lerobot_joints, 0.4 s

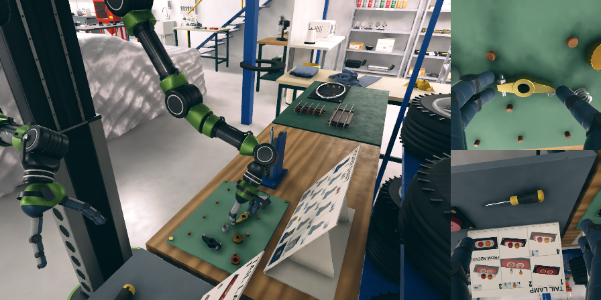R joints 0 -41 137 -44 -68 -70, 335 -290 1079, 57 0 -82, 0 100 0, 126, tips 0 -75 146, 12 74 147, -12 74 147. L joints -1 27 49 37 -92 75, 566 150 910, -10 3 -99, -25 -97 0, 76, tips 0 47 145, 12 -47 147, -12 -46 147. Torso joints 829. Base. Camera 875 -511 1581, -44 75 -49, 86 51 1
{"right_j1.pos": -0.3, "right_j2.pos": -41.3, "right_j3.pos": 137.3, "right_j4.pos": -43.7, "right_j5.pos": -68.3, "right_j6.pos": -70.2, "right_grip.pos": 100, "right_thumb_x.pos": 0.0, "right_thumb_y.pos": -74.9, "right_thumb_z.pos": 145.6, "right_index_x.pos": 11.5, "right_index_y.pos": 73.7, "right_index_z.pos": 146.7, "right_middle_x.pos": -11.5, "right_middle_y.pos": 73.7, "right_middle_z.pos": 146.7, "left_j1.pos": -0.9, "left_j2.pos": 26.8, "left_j3.pos": 48.9, "left_j4.pos": 37.4, "left_j5.pos": -91.8, "left_j6.pos": 74.7, "left_grip.pos": 60, "left_thumb_x.pos": 0.0, "left_thumb_y.pos": 46.8, "left_thumb_z.pos": 145.2, "left_index_x.pos": 11.5, "left_index_y.pos": -46.5, "left_index_z.pos": 146.6, "left_middle_x.pos": -11.5, "left_middle_y.pos": -46.1, "left_middle_z.pos": 146.7, "t1.pos": 829.1, "forward.pos": 0.0, "left.pos": 0.0, "turn_left.pos": 0.0}

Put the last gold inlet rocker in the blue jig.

{"right_j1.pos": -0.3, "right_j2.pos": -41.3, "right_j3.pos": 137.3, "right_j4.pos": -43.7, "right_j5.pos": -68.3, "right_j6.pos": -70.2, "right_grip.pos": 100, "right_thumb_x.pos": 0.0, "right_thumb_y.pos": -74.8, "right_thumb_z.pos": 145.6, "right_index_x.pos": 11.5, "right_index_y.pos": 73.6, "right_index_z.pos": 146.8, "right_middle_x.pos": -11.5, "right_middle_y.pos": 73.6, "right_middle_z.pos": 146.8, "left_j1.pos": -0.9, "left_j2.pos": 27.0, "left_j3.pos": 47.9, "left_j4.pos": 37.4, "left_j5.pos": -91.2, "left_j6.pos": 74.2, "left_grip.pos": 42, "left_thumb_x.pos": 0.0, "left_thumb_y.pos": 35.0, "left_thumb_z.pos": 145.2, "left_index_x.pos": 11.5, "left_index_y.pos": -38.3, "left_index_z.pos": 146.7, "left_middle_x.pos": -11.5, "left_middle_y.pos": -38.8, "left_middle_z.pos": 146.8, "t1.pos": 829.1, "forward.pos": 0.0, "left.pos": -0.1, "turn_left.pos": 0.0}
